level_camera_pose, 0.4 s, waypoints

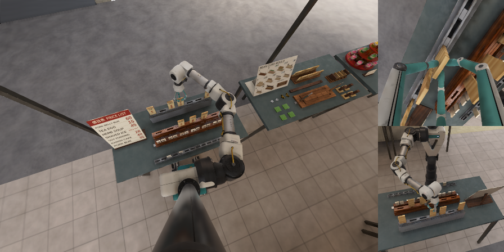R -78 924 601, 0 100 0, 33 0 -94, 16, tips 0 -12 200, 14 9 200, -13 8 200. Base. Camera 1159, 0 93 36, 100 0 0
R481731400500600500533500406016t500500500i500500500m500500500 B500500500

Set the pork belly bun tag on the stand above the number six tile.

R481722400500600500534500406014t500503499i499496499m500499500
